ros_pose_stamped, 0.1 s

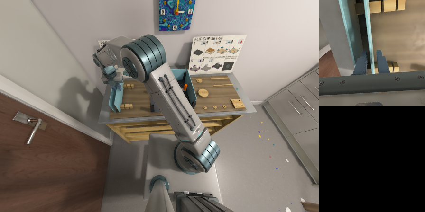R 444 454 106, 0 0 -100, 12 -99 0, 19. Base. Camera -9 154 661, 51 3 -86, 5 -100 0
pose: {position: {x: 0.4440, y: 0.4544, z: 0.1060}, orientation: {x: -0.998, y: -0.062, z: 0.000, w: 0.001}}
gripper: {position: 0.0193}
base: {forward: 0.0000, left: 0.0000, turn_left: 0.000}

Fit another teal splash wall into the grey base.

pose: {position: {x: 0.4440, y: 0.4546, z: 0.1058}, orientation: {x: -0.998, y: -0.062, z: 0.000, w: 0.001}}
gripper: {position: 0.0003}
